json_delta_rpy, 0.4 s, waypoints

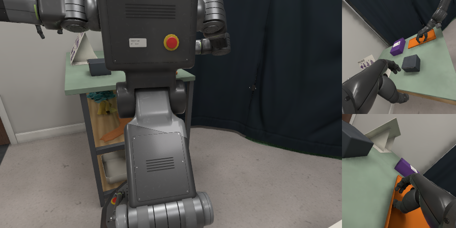R 507 -35 847, 40 12 -91, 87 27 42, 24, tips 15 28 124, 24 66 125, 7 67 125, -10 40 66, -22 39 60. L 387 409 1052, 13 -13 -98, -69 70 -18, 70, tips 15 -5 125, 24 -89 125, 6 -89 126, -10 -40 66, -21 -39 60. Base. Camera -722 87 1148, 87 -21 -44, -22 -98 2

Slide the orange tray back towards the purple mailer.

{"right": {"position": {"x": 1.4, "y": 2.3, "z": 9.5}, "rotation": {"roll": -0.2, "pitch": -0.2, "yaw": 0.0}, "thumb": {"thumb_x": 0.7, "thumb_y": -1.3, "thumb_z": 0.2}, "ring": {"ring_x": -0.2, "ring_y": -0.1, "ring_z": -0.2}, "little": {"little_x": 0.4, "little_y": -0.1, "little_z": -0.1}}, "left": {"position": {"x": 0.0, "y": -0.7, "z": 0.4}, "rotation": {"roll": 0.0, "pitch": -0.1, "yaw": 0.0}, "thumb": {"thumb_x": 0.0, "thumb_y": -0.1, "thumb_z": 0.0}, "index": {"index_x": 0.0, "index_y": -0.2, "index_z": 0.0}, "middle": {"middle_x": 0.0, "middle_y": -0.2, "middle_z": 0.0}, "ring": {"ring_x": 0.0, "ring_y": 0.1, "ring_z": 0.0}, "little": {"little_x": 0.7, "little_y": -0.1, "little_z": -0.6}}, "base": {"forward": 0.3, "left": 0.9, "turn_left": 0.0}}
